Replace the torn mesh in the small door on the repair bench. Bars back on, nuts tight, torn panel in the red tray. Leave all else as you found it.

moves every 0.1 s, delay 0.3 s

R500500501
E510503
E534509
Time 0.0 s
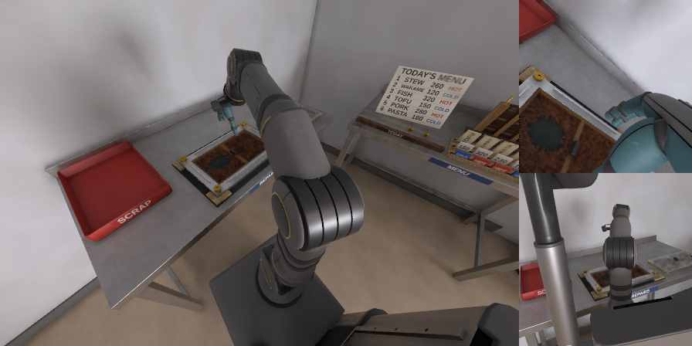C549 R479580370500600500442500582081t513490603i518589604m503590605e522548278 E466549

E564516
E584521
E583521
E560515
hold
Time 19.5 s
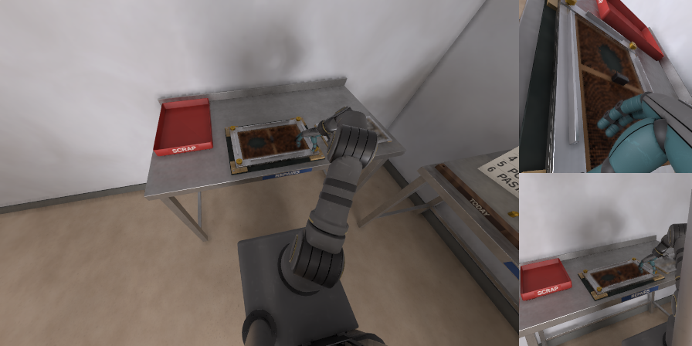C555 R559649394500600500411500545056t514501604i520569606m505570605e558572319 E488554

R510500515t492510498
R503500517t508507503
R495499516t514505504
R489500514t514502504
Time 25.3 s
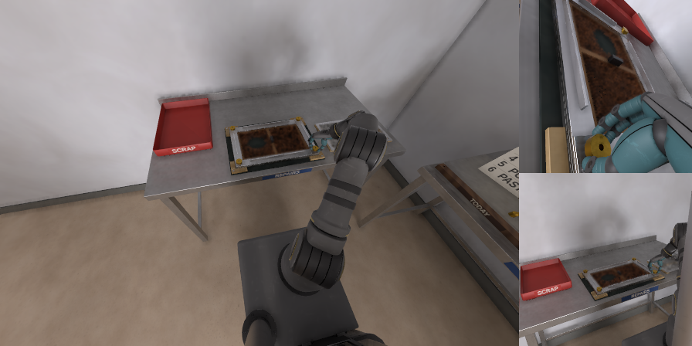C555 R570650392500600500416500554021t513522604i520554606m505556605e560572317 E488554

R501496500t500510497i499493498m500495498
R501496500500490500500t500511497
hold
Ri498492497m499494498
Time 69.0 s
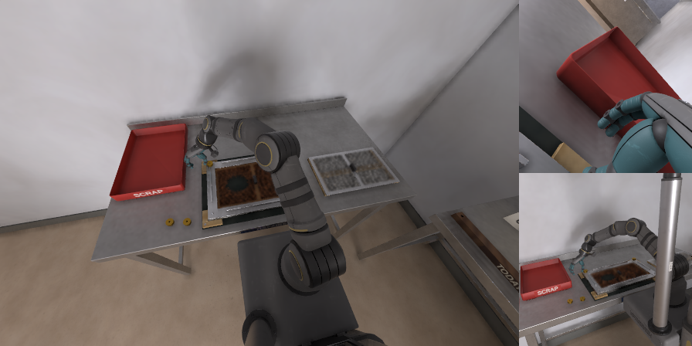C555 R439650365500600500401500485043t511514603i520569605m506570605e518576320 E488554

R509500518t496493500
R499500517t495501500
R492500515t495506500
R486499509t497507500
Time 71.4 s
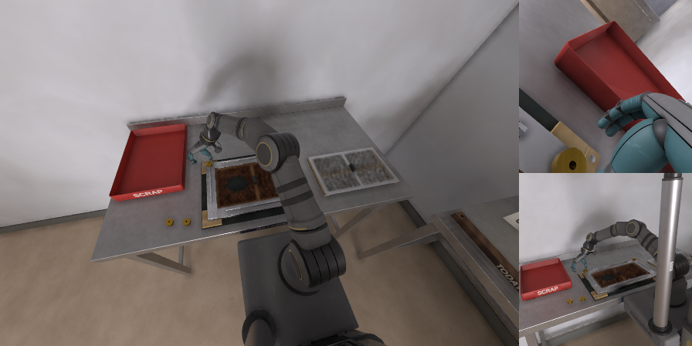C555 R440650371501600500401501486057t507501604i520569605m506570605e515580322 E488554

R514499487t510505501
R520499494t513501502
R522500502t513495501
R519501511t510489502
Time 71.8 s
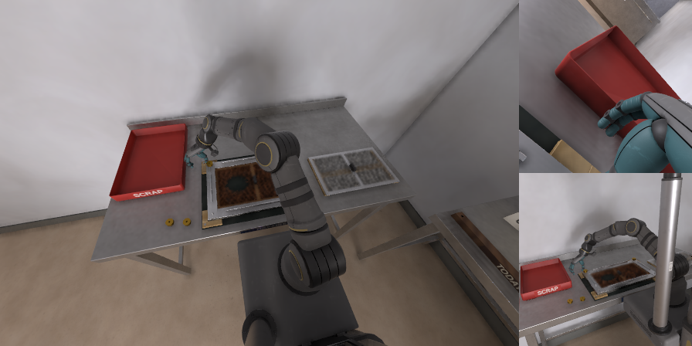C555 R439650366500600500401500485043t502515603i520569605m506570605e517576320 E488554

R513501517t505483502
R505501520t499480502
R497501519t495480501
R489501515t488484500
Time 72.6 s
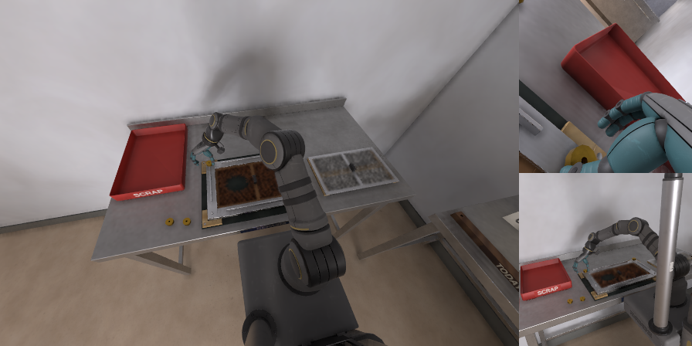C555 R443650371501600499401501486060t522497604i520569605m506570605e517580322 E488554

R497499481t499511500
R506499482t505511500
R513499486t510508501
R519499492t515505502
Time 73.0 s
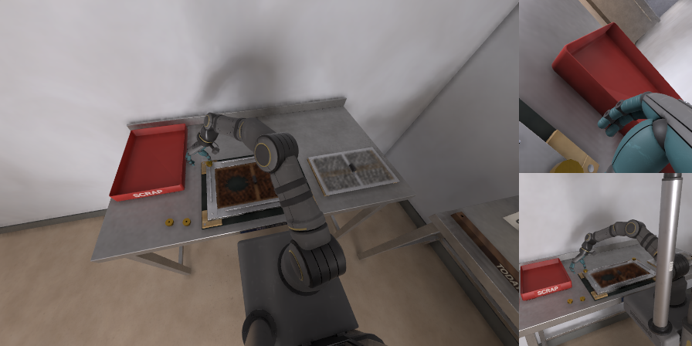C555 R439650369501600500401501486056t502501603i520569605m506570605e516579321 E488554

R521499499t516498503
R520500508t516490503
R515501515t512484503
R507502519t508477503
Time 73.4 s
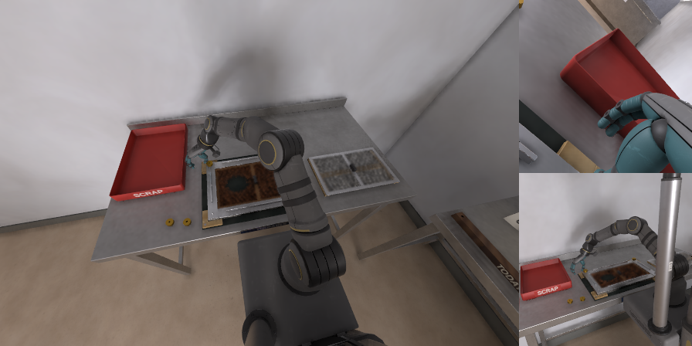C555 R442649365500600500401500485034t505523601i520569605m506570605e520575320 E488554

R500502520t501473503
R492502516t496471502
R487502511t491472500
R487502504t485476500
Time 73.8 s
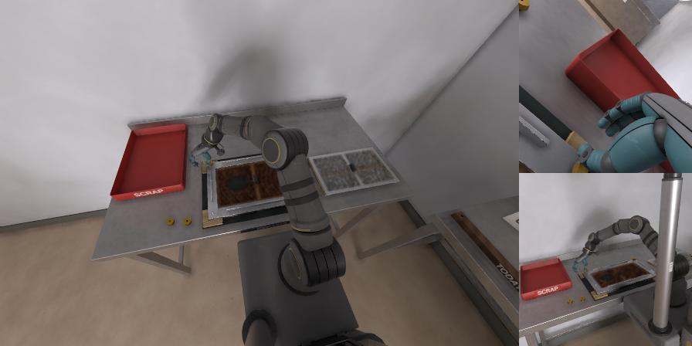C555 R444649368500600499401500486033t529524602i520569605m506570605e519577322 E488554

R489502498t480481499
R494502492t475486500
R501501488t473492500
R508501489t475497500
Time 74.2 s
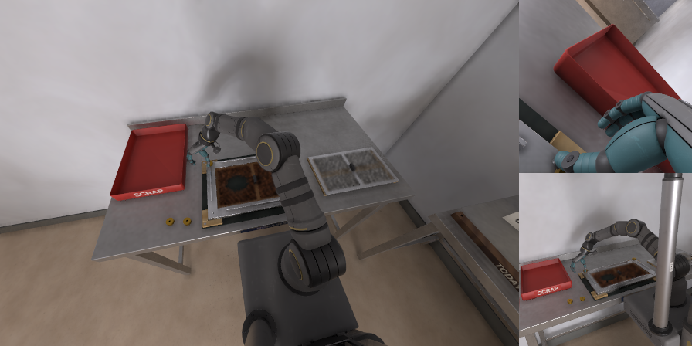C555 R439649370501600499401501487055t537503602i520569605m506570605e516580322 E488554

R515501492t477501499
R520501499t479504498
R521500505t480506497
R519500513t482506497
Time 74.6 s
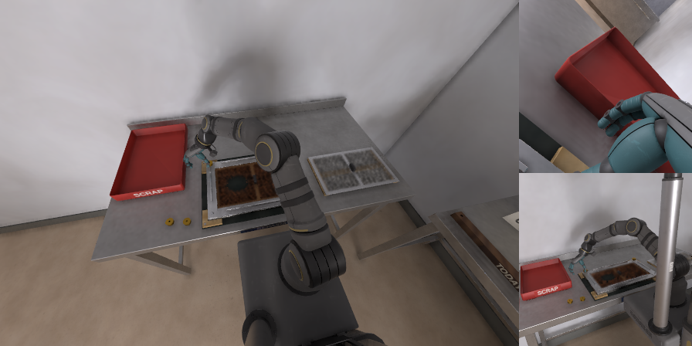C555 R439649365501600499401501487060t520498603i520569605m506570605e517576320 E488554

R513500518t484506497
R507500515t488507498
Rt495506499
Rt508503503
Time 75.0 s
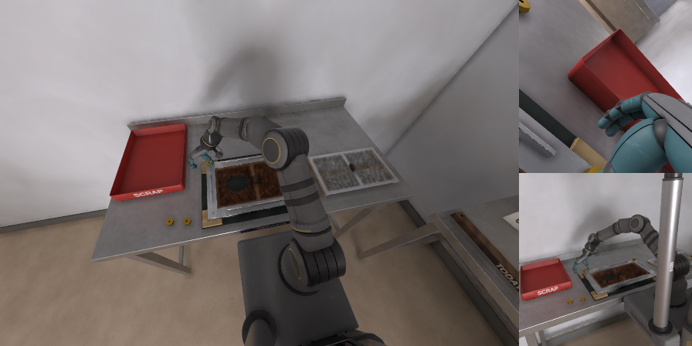C555 R445649366501600500401500487056t507502602i520569605m506570605e520575321 E488554

Rt513502504
Rt513501503
Rt509501502
R498499502t508502501
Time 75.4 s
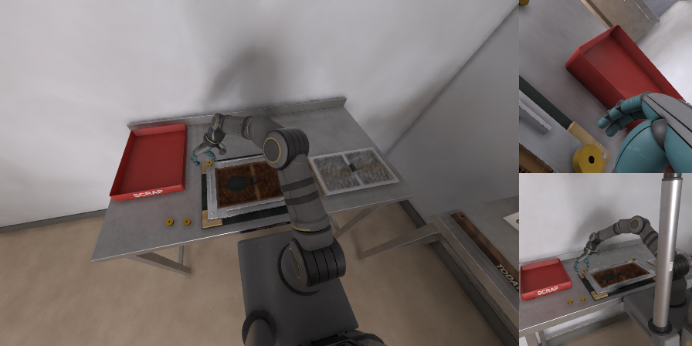C555 R446650369500600500401500486049t502508602i520569605m506570605e521576321 E488554

R494499506t507502501
R489500508t507503500
R484500507t505504500
R481500501t503506500
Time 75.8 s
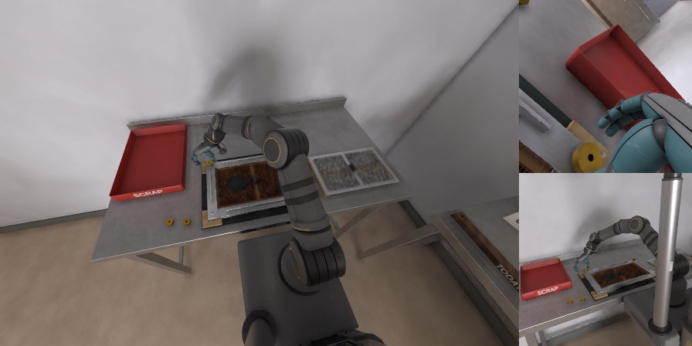C555 R445649369501600500401500486050t510507604i520569605m506570605e520577321 E488554

R481500494t501509500
R485499487t502511500
R492499481t505511500
R501499481t507509500
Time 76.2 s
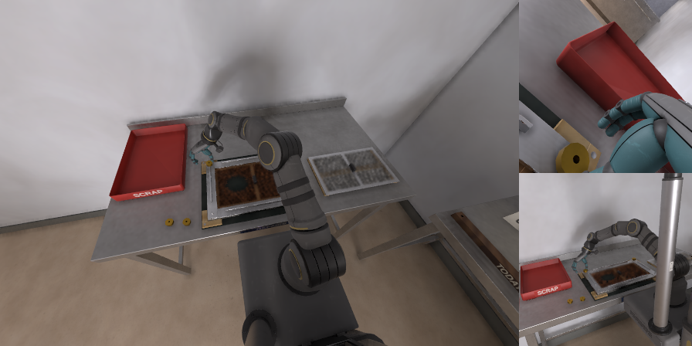C555 R441650371501600500401501486055t512503604i520569605m506570605e516581322 E488554

R510499484
R516500491t502500500
R519499498t500497500
R523500506t499495501
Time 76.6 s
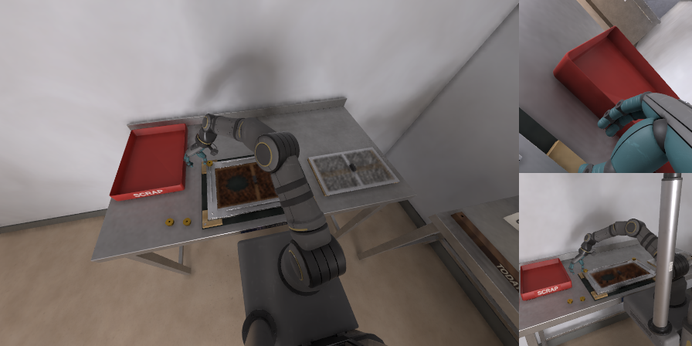C555 R439650366501600500401501486042t515515604i520569605m506570605e517577321 E488554

R528500513t497493501
R527500515t495493501
R518500512t493495500
Rt496498499
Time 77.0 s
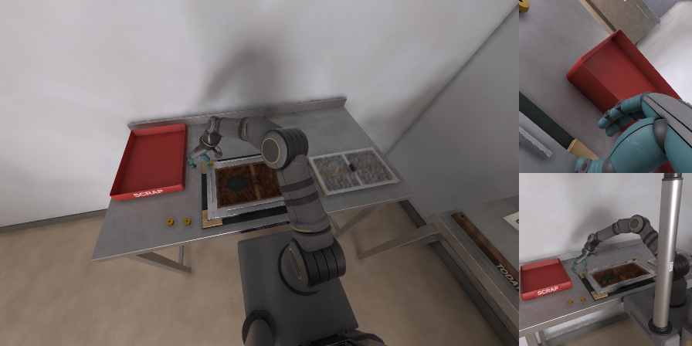C555 R444649365500600500401500486043t519514604i520569605m506570605e521574320 E488554

Rt499500499
hold
hold
R501499500500507500500t500503500i500497500m500497500
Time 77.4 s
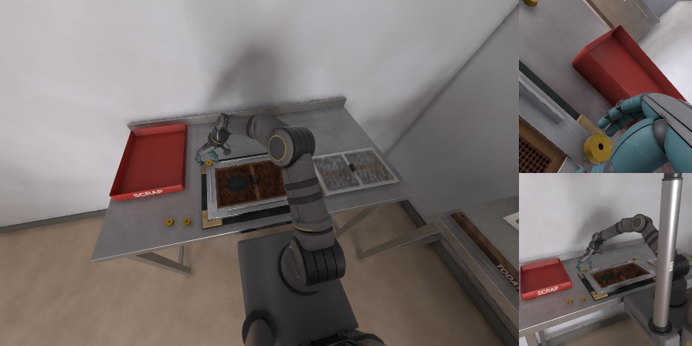C555 R450650369500600500401500486049t512508605i520569605m506570605e523574321 E488554

R501499499500512500500t500505500i500495500m500495500
R501499499500512500500t500505500
Rt500505500i500495500m500495500
R501500500500503500500t500504500i500495500m500495500
Rt500504500i500495500m500495500
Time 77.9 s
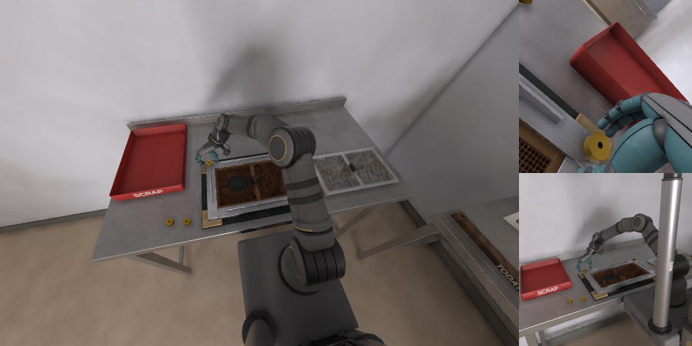C555 R450650369500600500400500493042t513512604i520566605m505567605e524572319 E488554

Rt500503500i500495500m500495500
Rt500503500i500495500m500495500
Rt500503500i500495500m500495500
Rt500503500i500495500m500495500
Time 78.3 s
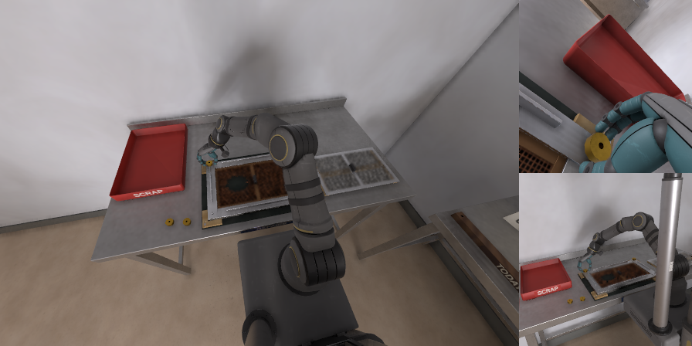C555 R450650369501600500400500498032t513517604i520561605m505561605e524571319 E488554

Rt500503500i500499500m500499500
R501499501500496500500t500504500
R501499501500477500500
R500499501500459500500t500502500i500496499m500497499
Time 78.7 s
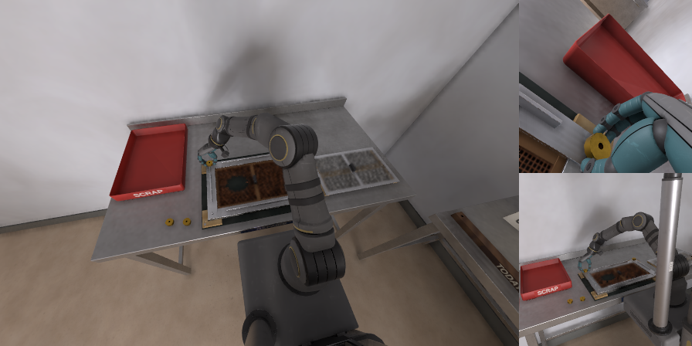C555 R450650369500600500400500498024t513520604i520556606m505557606e524571319 E488554

R501498501500460500500t500506498i499493498m500494498
R501497500t500510497i499492498m500492497
R502496500t501511497
Rt500511497m499494498
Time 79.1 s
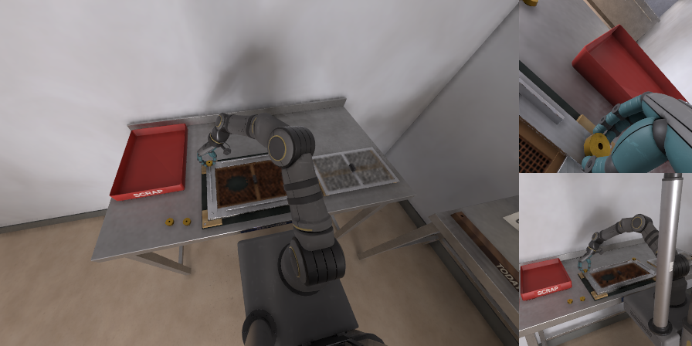C555 R450649369501600500404501472023t513521605i520556605m506557605e521579324 E488554

Ri499493498
hold
hold
R500496500
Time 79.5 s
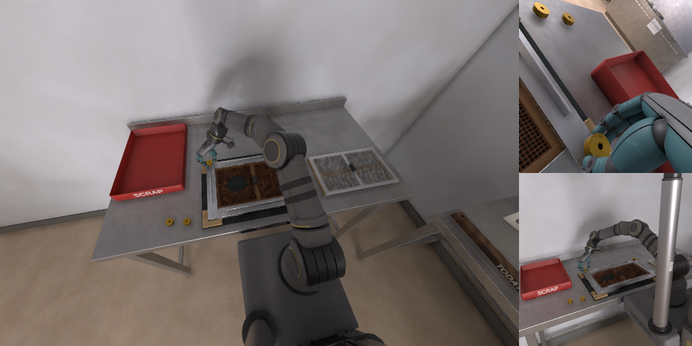C555 R450649369501600500409501458021t513522604i520555605m505555605e521581325 E488554

R500493498
R498488492
R495485484
R490484471499499500500e500477485
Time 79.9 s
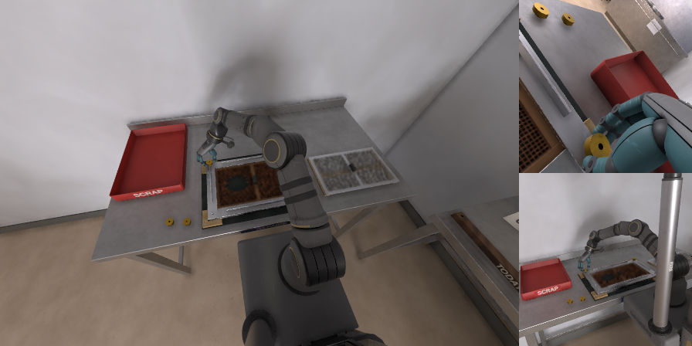C555 R450648369501600500409501459021t513522604i520555605m505555605e521581324 E488554

R485485459e499472480
R481489448
R478494441
R477501439
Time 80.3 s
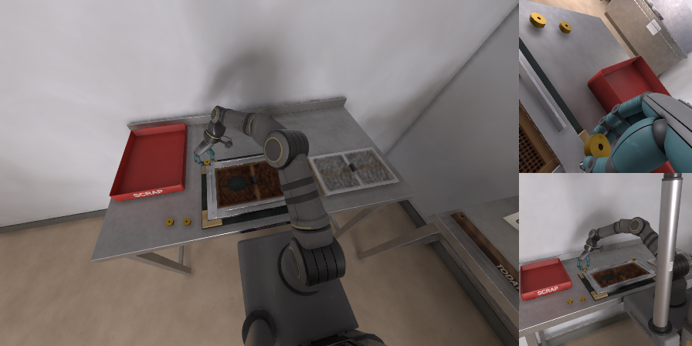C555 R448644363501600500409501458021t513522604i520555605m505555605e521575320 E488554

R478507439
R480515444500499501500
R483522450
R487526461
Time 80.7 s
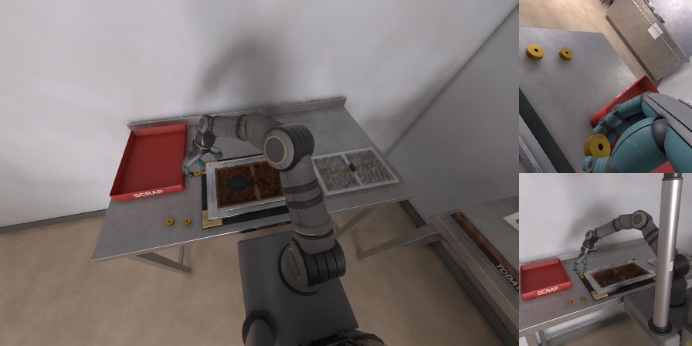C555 R441643344501600499409501458021t513522604i520555605m505555605e520566313 E488554

R490527471
R494524483
R497519492
R500513497
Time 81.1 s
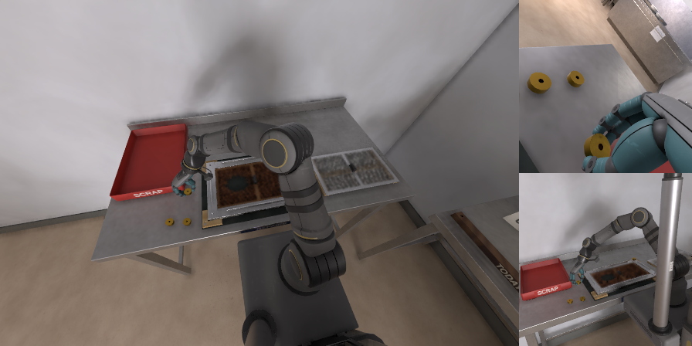C555 R435650329500600500410500457021t513522604i520555605m505555605e518565311 E488554

R501508499
R501504500
hold
hold
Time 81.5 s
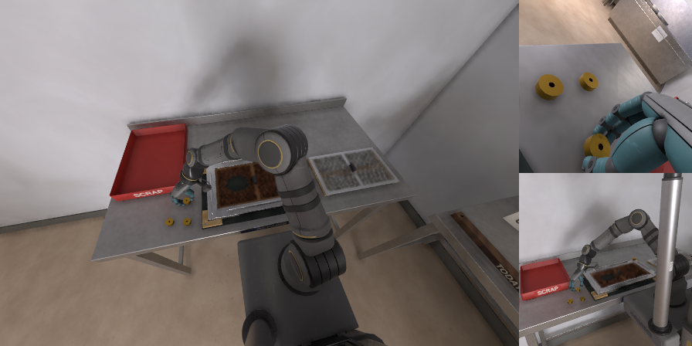C555 R434656325500600499410500457021t513522604i520555605m505555605e517567313 E488554

Rt502511498
hold
hold
R501498500t500506498i499497499m500498499
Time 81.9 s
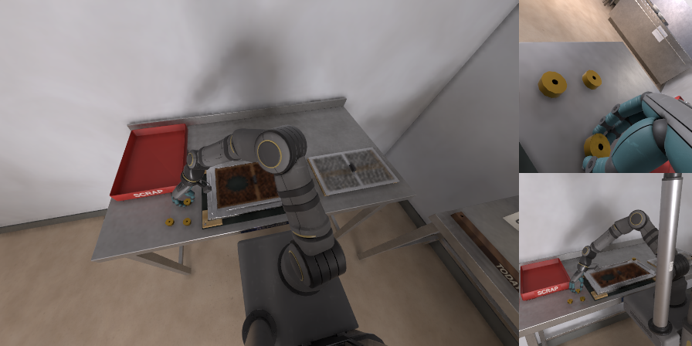C555 R434657325500600499410500457021t513521604i520555605m505555605e517568313 E488554

R501497500t499500500i500500501m500501500
R501496500t499499500i500501500
R501494501t500499500i500502500m500502500
R501489501t500498500i500502500m500502500
